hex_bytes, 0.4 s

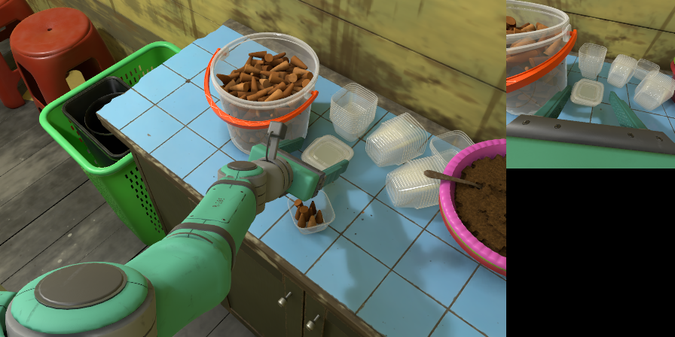R 84 737 605, 52 54 67, 79 0 -61, 93. Camera 793, -5 79 62, 100 7 0

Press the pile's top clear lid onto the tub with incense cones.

8377FA9527FD8197F84C8
